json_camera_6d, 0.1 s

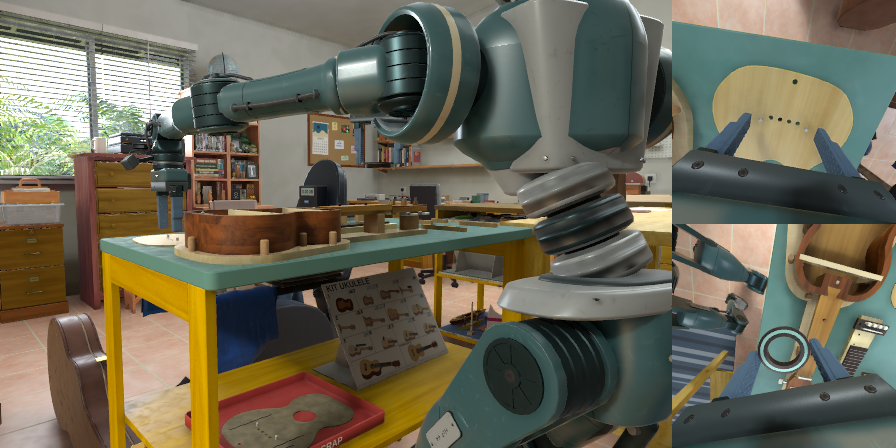R 87 -135 940, -1 100 8, -93 -4 37, 69. L -364 2 1002, 0 100 8, -60 -7 80, 88. Base. Camera 962, 0 -100 -8
{"right": {"position": [0.087, -0.135, 0.940], "rotation": [-0.375, 0.070, -0.924, -0.927, -0.036, 0.373], "gripper": 0.069}, "left": {"position": [-0.364, 0.002, 1.002], "rotation": [-0.804, 0.051, -0.593, -0.595, -0.065, 0.801], "gripper": 0.088}, "base": [0.000, 0.000, 0.000]}

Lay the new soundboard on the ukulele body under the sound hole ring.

{"right": {"position": [0.087, -0.135, 0.940], "rotation": [-0.375, 0.070, -0.924, -0.927, -0.036, 0.373], "gripper": 0.067}, "left": {"position": [-0.363, 0.014, 1.006], "rotation": [-0.809, 0.051, -0.586, -0.588, -0.067, 0.806], "gripper": 0.088}, "base": [0.000, 0.000, 0.000]}
